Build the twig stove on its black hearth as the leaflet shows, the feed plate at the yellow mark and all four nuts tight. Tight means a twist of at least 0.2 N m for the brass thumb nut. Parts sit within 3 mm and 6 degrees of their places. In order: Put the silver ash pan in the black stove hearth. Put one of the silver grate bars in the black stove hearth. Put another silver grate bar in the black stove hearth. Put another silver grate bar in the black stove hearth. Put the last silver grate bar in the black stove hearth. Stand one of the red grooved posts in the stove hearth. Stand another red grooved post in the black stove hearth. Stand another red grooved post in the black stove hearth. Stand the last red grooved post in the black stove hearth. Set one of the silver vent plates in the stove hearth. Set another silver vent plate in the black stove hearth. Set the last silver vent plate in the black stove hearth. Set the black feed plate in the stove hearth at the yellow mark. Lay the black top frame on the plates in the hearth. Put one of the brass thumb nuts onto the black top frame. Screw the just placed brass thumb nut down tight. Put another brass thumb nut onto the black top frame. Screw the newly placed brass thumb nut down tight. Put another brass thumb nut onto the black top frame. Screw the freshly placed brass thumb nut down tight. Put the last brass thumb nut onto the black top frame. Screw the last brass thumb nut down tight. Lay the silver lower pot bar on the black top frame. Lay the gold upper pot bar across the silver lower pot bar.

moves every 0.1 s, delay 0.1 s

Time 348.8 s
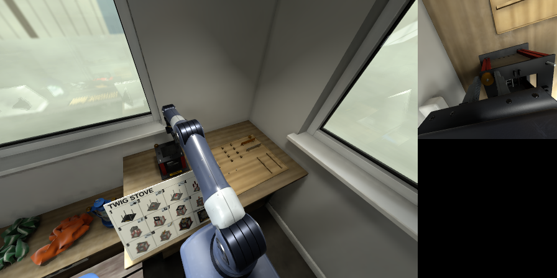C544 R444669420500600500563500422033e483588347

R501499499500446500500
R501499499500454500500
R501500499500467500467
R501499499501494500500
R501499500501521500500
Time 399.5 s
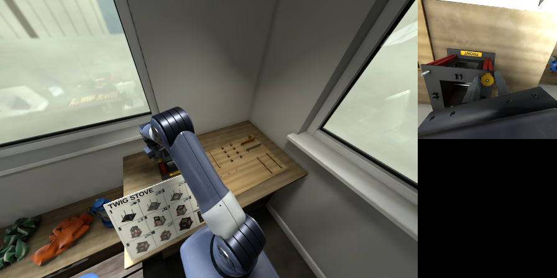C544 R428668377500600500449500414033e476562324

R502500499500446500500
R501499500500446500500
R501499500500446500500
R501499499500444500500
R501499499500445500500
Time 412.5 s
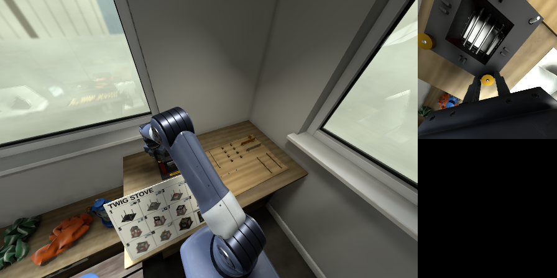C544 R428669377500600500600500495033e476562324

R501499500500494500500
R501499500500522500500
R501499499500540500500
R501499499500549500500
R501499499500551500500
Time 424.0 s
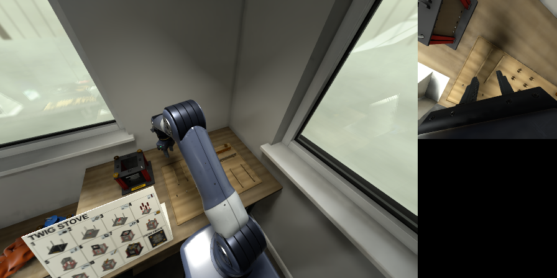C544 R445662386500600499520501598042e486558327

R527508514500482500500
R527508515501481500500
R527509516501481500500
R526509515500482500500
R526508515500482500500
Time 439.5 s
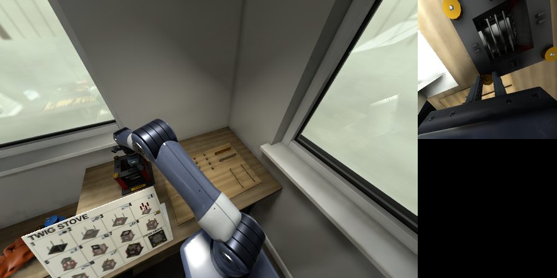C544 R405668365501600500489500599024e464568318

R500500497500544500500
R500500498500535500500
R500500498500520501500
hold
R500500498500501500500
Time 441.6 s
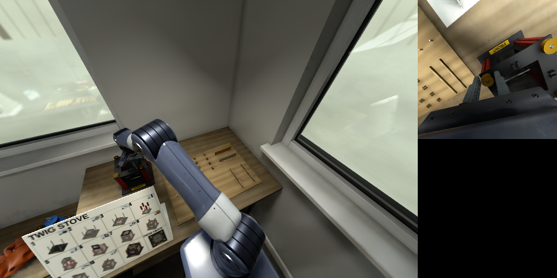C544 R405668365501600500407501463033e464568318

R502499499500444500500
R502499499500445500500
R501499500500446500500
R501499500500445500500
R502499499500446500500
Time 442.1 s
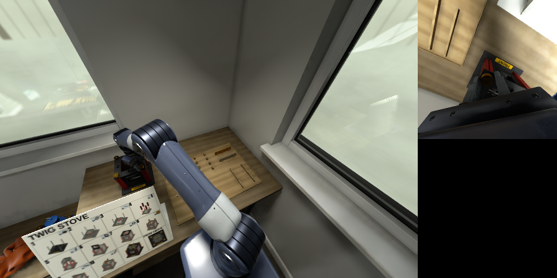C544 R405668365501600500475500403033e464568318

R502499499500446500500
R501499500500445500500
R501499500500446500500
R502499500500445500500
R502499500500445500500
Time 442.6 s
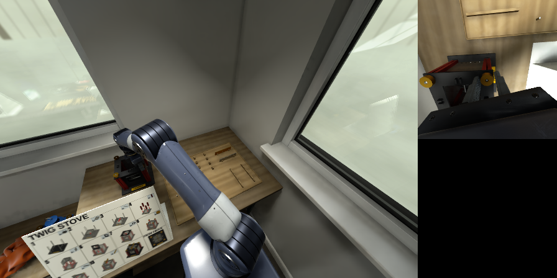C544 R405668365501600500578500437033e464568318

R501499500500446500500
R501499499500447500500
R501499499500453500500
R502499499500467500467
R502499500500494500500
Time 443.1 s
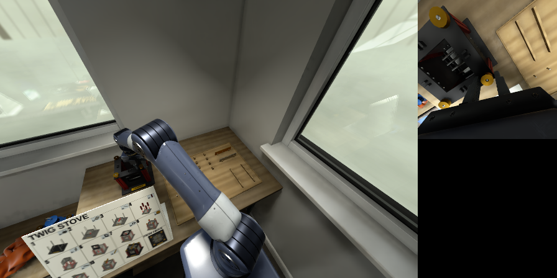C544 R405668365500600500598500520033e464568318

R501499500500522500500
R501499500500541500500
R501499500500551501500
R502498500500555500500
R502498500500554500500
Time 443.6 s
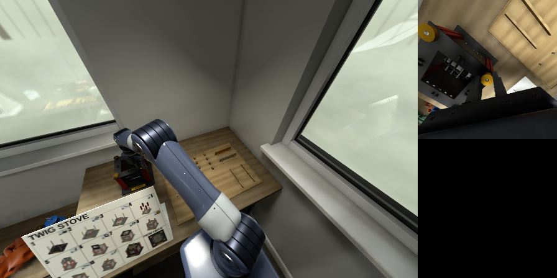C544 R405669365500600500595500467025e464568318

R502498499500554500500
R502498499500554500500
R502498499500554500500
R502498499500555500500
R502498499500555500500
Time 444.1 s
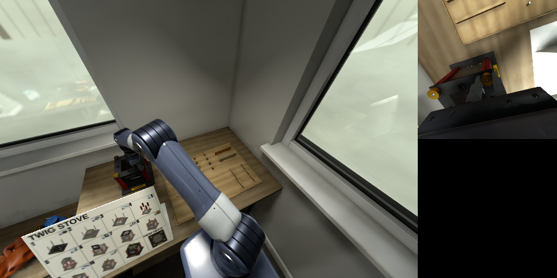C544 R405669365500600500531500405024e464568318

R503498499500555500500
R503498498500555500500
R503498498500556500500
R502498498500554499500
R502498498500554499500
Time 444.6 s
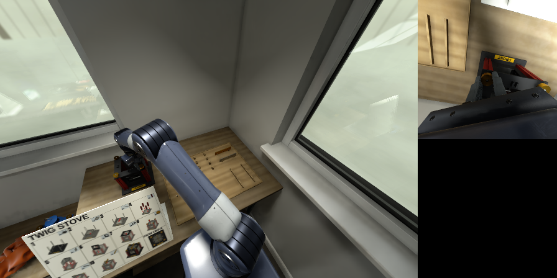C544 R405669365500600500426500433024e464568318

R502498498500555500500
R502498498500555500500
R502498498500555500500
R502498498500554500500
R502498498500554500500
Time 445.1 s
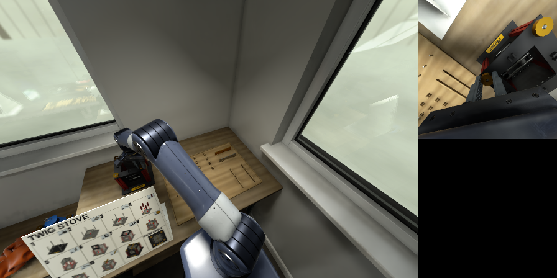C544 R405669365500600500402500519024e464568318

R501498498500555500500
R501498498500554500500
R501498498500554500500
R501498498500555500500
R501498498500554500500
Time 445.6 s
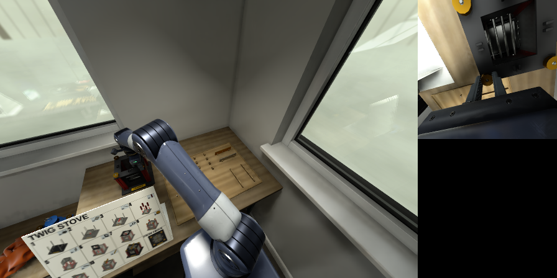C544 R405669365500600500477501597024e464568318

R501498498500545500500
R501498498500536500500
R501498499500520500500
R501498499500507500500
hold
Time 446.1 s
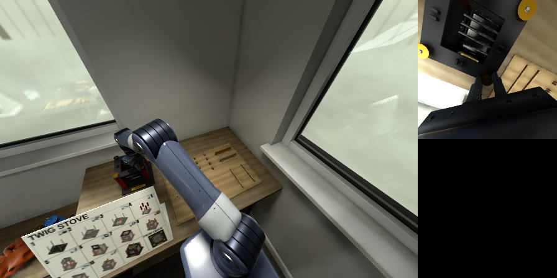C544 R405669365500600499539500592024e464568318

hold
R501498499500485500510
R501498499501469500509
R501498499501457500500
R501499499500450500500
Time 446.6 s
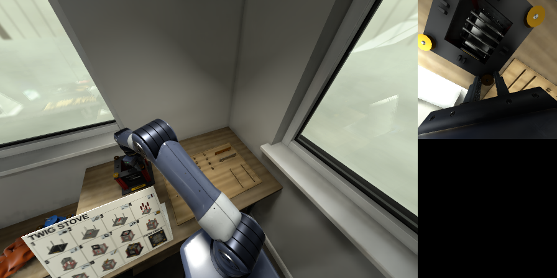C544 R405668365500600500510500599033e464568318

R501499500499447500500
R502499500500446500500
R502499500500446500500
R502499499500445500500
R502499499500446500500
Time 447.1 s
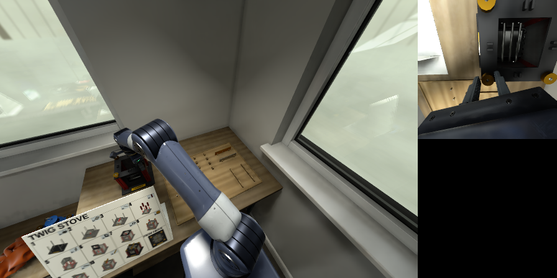C544 R405668365501600500421501561033e464568318

R501499500500445500500
R501499500500445500500
R502499499500446500500
R502499499500445500500
R501499500500445500500
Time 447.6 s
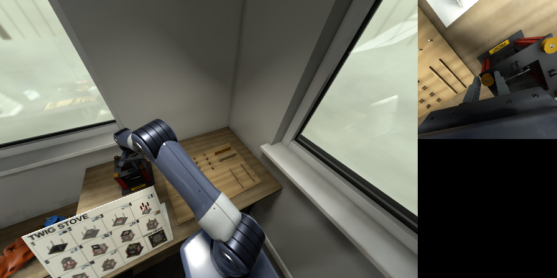C544 R405668365500600500407500463033e464568318

R501499500500445500500
R502499500500445500500
R502499500500445499500
R501499500500445499500
R501499499500446500500
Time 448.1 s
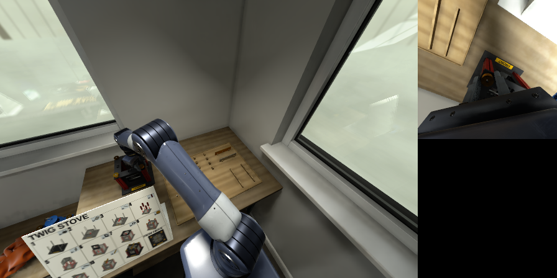C544 R405669365501600500486500401033e464568318

R502499499500446500500
R502499499500446500500
R501499500500445500500
R501499500500445500500
R501499500500445500500
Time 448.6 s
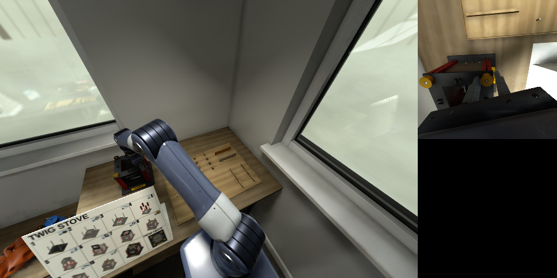C544 R405669365501600500570500429033e464568318

R501499499500446500500
R502499499500446500500
R502499499500455500500
R501498500500467500467
R501498500500494500500
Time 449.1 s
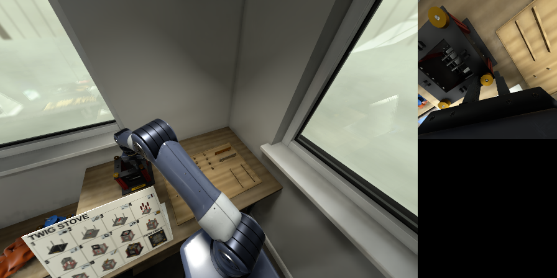C544 R405669365500600500597500525033e464568318

R502499500500522500500
R502499500500541500500
R502499500500550500500
R502499500500555500500
R502499500500556500500
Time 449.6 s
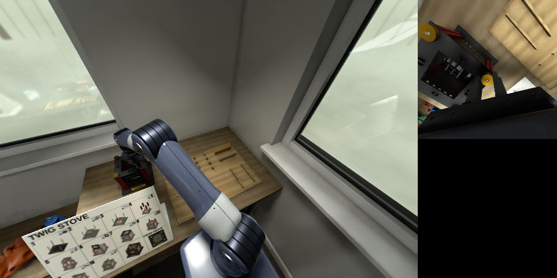C544 R405668365501600500595499469025e464568318

R502499499500556500500
R502499499500555500500
R502499499500554500500
R502499499501555500500
R502499499501555500500
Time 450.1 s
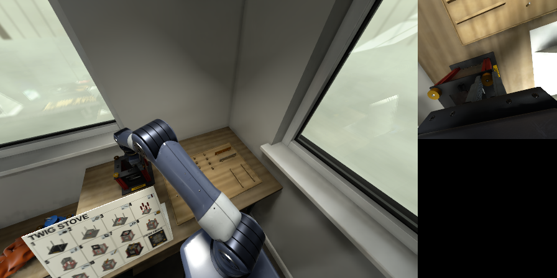C544 R405668365501600500520500402024e464568318

R502499499500554500500
R502499499500554500500
R502499499500556500500
R502499499500555500500
R502499499500554500500
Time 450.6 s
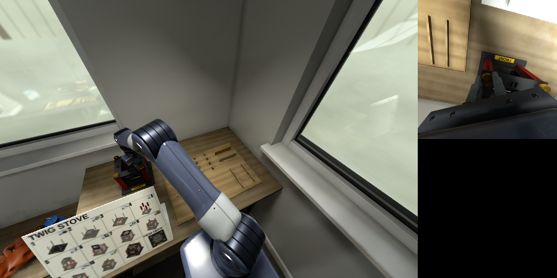C544 R405669365501600500426500433024e464568318

R502499499500554500500
R502499499501554500500
R502499499501555500500
R502499499500555500500
R502499499500554500500
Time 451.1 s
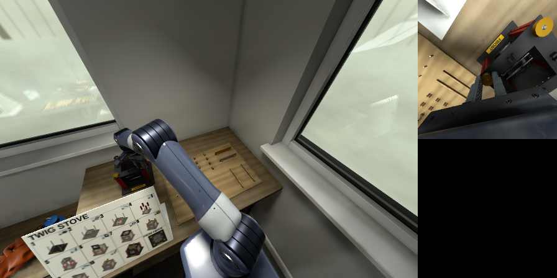C544 R405669365501600500404501530024e464568318

R502499499500554500500
R502499499500554500500
R502499499500554500500
R502499499500556500500
R502499499500554500500
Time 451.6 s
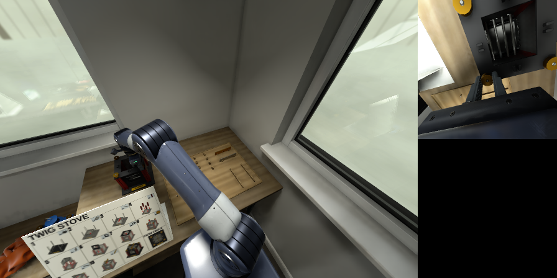C544 R405669365500600500476501597024e464568318

R502499499500546500500
R502499499500536500500
R502499499500521500500
hold
hold
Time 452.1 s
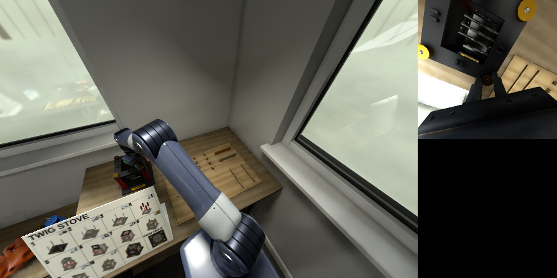C544 R405669365500600500540500592024e464568318

R502499499500486500510
R502499499500470500509
R502498499500457500500
R501499499500448500500
R501499499500446500500
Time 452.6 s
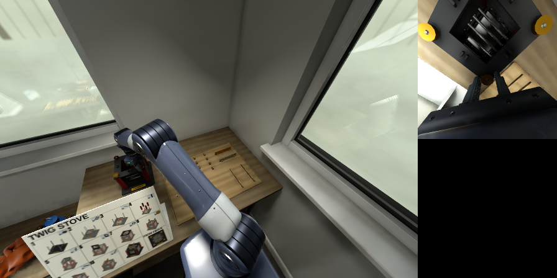C544 R405669365501600500492500600033e464568318

R501499500500445500500
R501499500500446500500
R502499500499445500500
R502499499499445500500
R501499499500446501500
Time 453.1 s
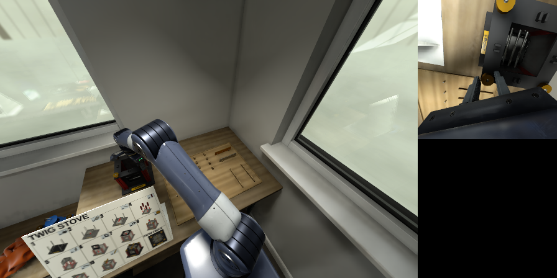C544 R405669365501600500414501552033e464568318

R501499499500446501500
R501498500500445500500
R502499500500445500500
R502499500500445500500
R501499500500445500500
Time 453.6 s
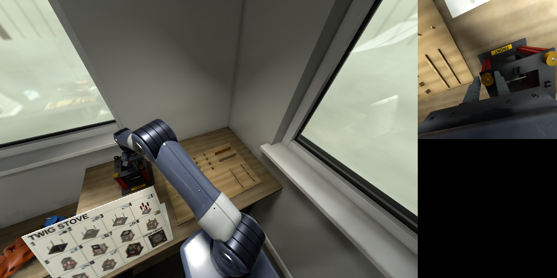C544 R405669365500600500417500445033e464568318

R501499500500445500500
R501499499500444500500
R502499499500446500500
R502499499500446500500
R501499500500446500500
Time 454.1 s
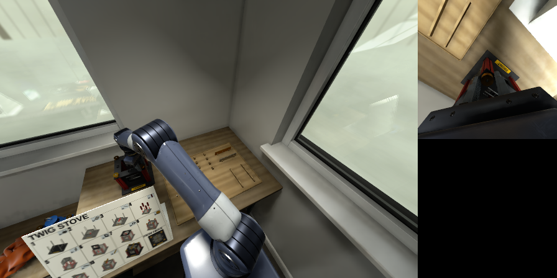C544 R405669365500600500506500400033e464568318

R501498500500446500500
R501499500500445500500
R501499499500446500500
R502499499500445500500
R502499499500445500500
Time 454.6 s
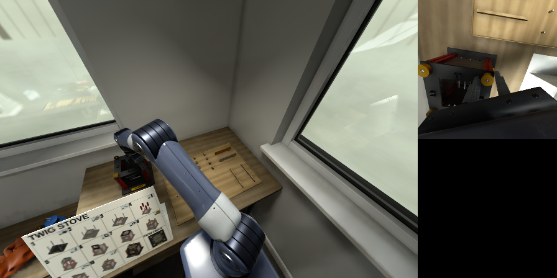C544 R405669365501600500583499445033e464568318

R501499500500448500500
R501499500500454500500
R501499500500465500467
R502499499500493501500
R502499499500523501500
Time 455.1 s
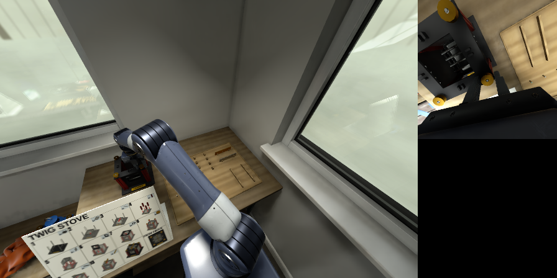C544 R405669365501600500595499531026e464568318

R502499499500541500500
R502499500500551500500
R502499500500554500500
R502499500500556500500
R502499500500555500500
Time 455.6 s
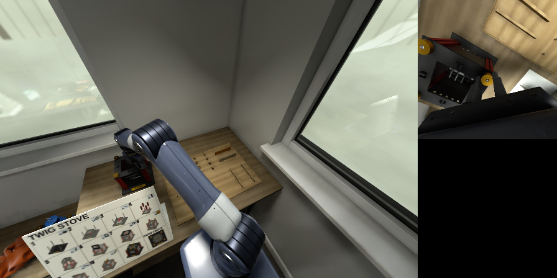C544 R405669365500600500586500450024e464568318

R502499500500555500500
R502499499500554500500
R502499499500555500500
R502499499500554500500
R502498499500554500500
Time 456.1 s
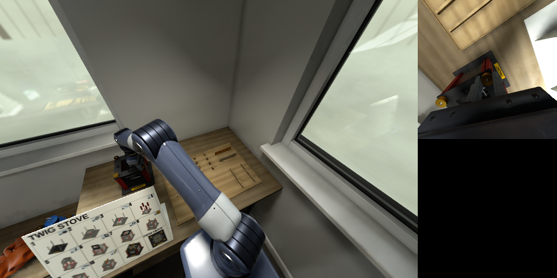C544 R405669365500600500500500400024e464568318

R502498499500555500500
R502498499500555500500
R502498499500555500500
R502498499500555500500
R502498499500555500500
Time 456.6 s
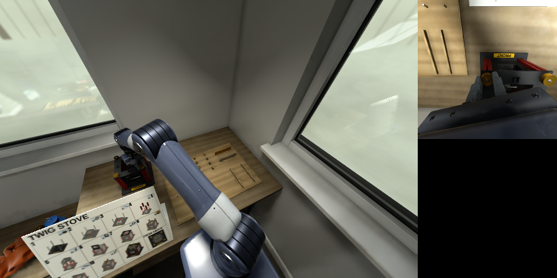C544 R405669365500600500420500440024e464568318

R502498499500554500500
R502498499500554500500
R502498499500555500500
R502498499500554500500
R502498499500556500500
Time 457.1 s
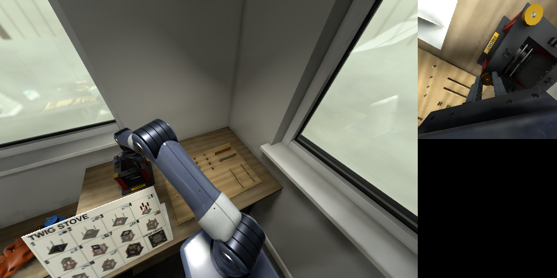C544 R405669365500600500412500547024e464568318

R502498499500556500500
R501498499500554500500
R501498499500555500500
R501498499500553500500
R501498499500545500500
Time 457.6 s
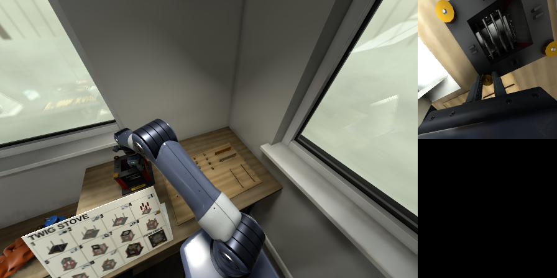C544 R405669365500600500497500600024e464568318

R501498499500536500500
R501498499500521500500
R501498499500507500500
hold
hold
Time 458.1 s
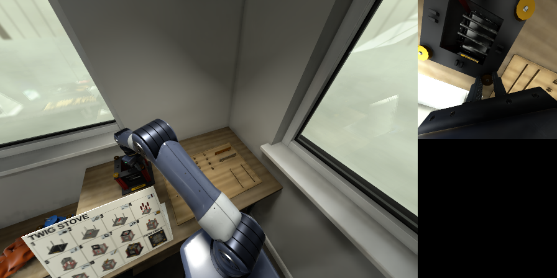C544 R405669365500600500540500592024e464568318

R501498499500486500510
R501498499500470500509
R502499500500458500500
R502499500500450500500
R502499500500445500500
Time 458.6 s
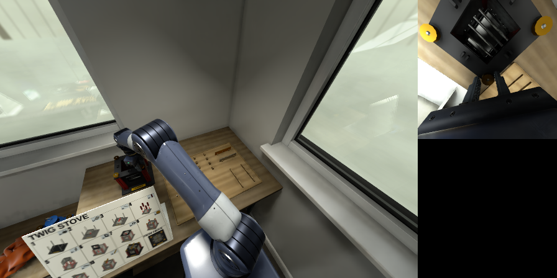C544 R405669365500600500491500600033e464568318

R502499500500446500500
R502499500500445500500
R501499499500445500500
R501499499500445500500
R501499500500444500500
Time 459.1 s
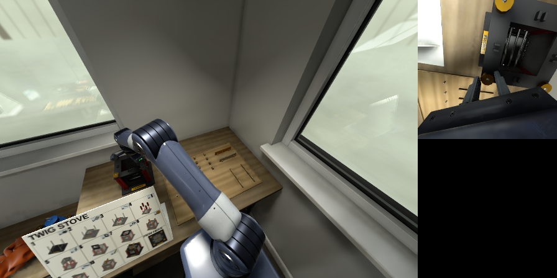C544 R405669365500600500410500543033e464568318

R502499500500446500500
R502499499500446500500
R501499499500446500500
R501499500500446500500
R501499500500446499500
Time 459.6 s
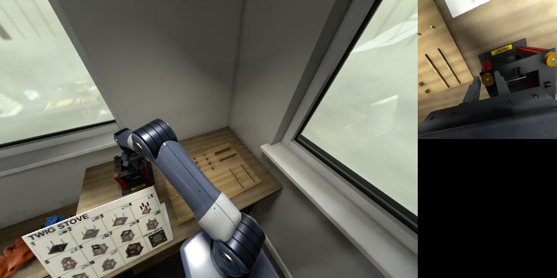C544 R405669365500600500417500445033e464568318

R502499500500445499500
R502499499500444500500
R502499499500446500500
R501499500500446500500
R501499500499446500500
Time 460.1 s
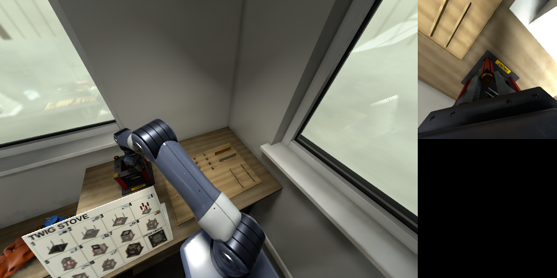C544 R405669365501600500506500400033e464568318

R501499500500446500500
R501499499500446500500
R501498499500445500500
R502499499500445500500
R502499500500444500500
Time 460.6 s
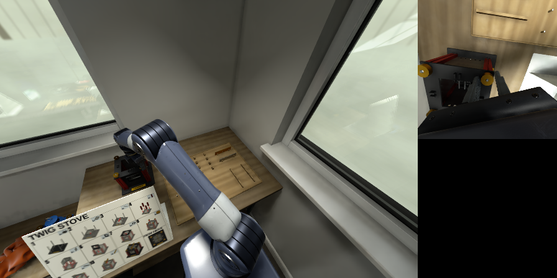C544 R405669365501600500589500453033e464568318

R501499500500446500500
R501499500500453500500
R502499499500466500467
R502499499500494500500
R501498499500522501500
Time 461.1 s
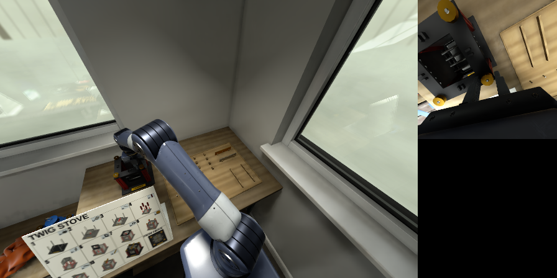C544 R405669365501600500595499531027e464568318

R501499500500540501500
R502499500500549500500
R502499500500552500500
R502498500500553500500
R502498500500552500500
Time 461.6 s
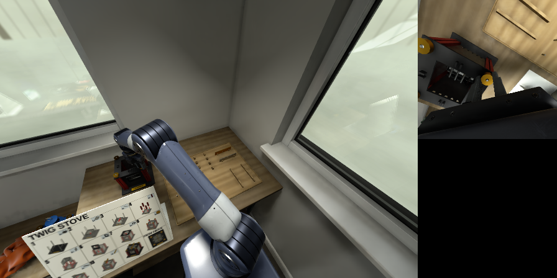C544 R405669365500600500587500451024e464568318

R502498500500553500500
R502498500500552500500
R502498500500553500500
R502498499501553500500
R502498499501553500500
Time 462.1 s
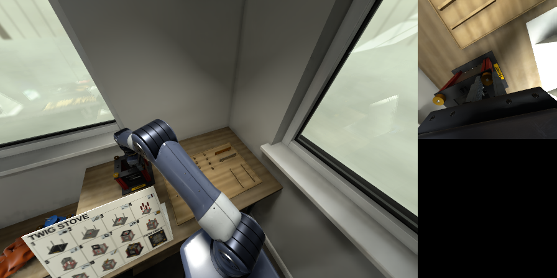C544 R405669365501600500506500400024e464568318

R502498499500552500500
R502498499500553500500
R502498499500553500500
R502498499500553500500
R502498499500552500500
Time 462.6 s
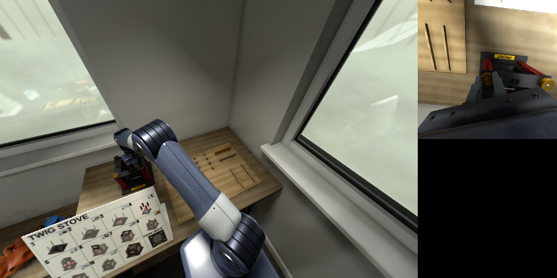C544 R405669365501600500419500441024e464569318

R502498499500552500500
R502498499500554500500
R502498499500552500500
R502498499500548500500
R502498499500545500500
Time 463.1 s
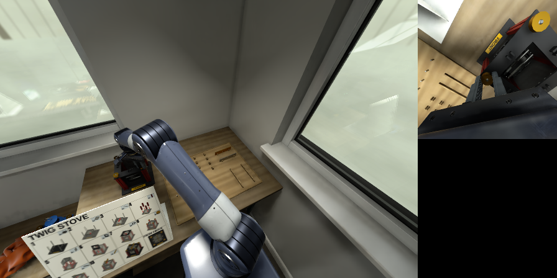C544 R405669365500600499406501534024e464568319

R501498499500538500500
R501498499500532500500
R501498499501526500500
R501498499501520500500
R502498499500512500500
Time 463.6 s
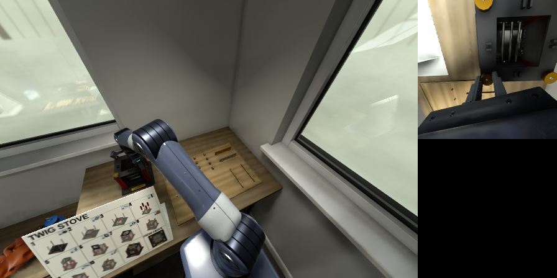C544 R405669365500600500442500582025e464568318

hold
hold
R502498499500510500500
R502498499500518500500
R502498499500521500500
